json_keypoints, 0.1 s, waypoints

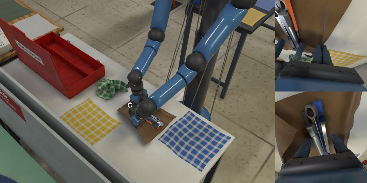R 504 -8 33, -1 26 -97, -100 0 0, 72. L 629 45 74, -2 -41 -91, 100 1 -2, 8. Base. Camera 1336 678 1305, -52 -45 -72, -68 74 3
{"right": {"points": [504.7, -39.0, 149.1, 550.1, -8.1, 32.9, 458.0, -8.4, 33.3]}, "left": {"points": [631.0, 94.5, 183.6, 642.6, 45.4, 73.8, 615.0, 45.2, 74.5]}, "base": [0.0, 0.0, 0.000]}

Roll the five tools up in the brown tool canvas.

{"right": {"points": [502.4, -37.9, 136.0, 547.9, -7.9, 20.2, 458.7, -8.3, 19.4]}, "left": {"points": [630.1, 93.7, 184.5, 640.9, 45.1, 74.6, 615.5, 44.8, 75.2]}, "base": [0.2, 0.0, 0.000]}
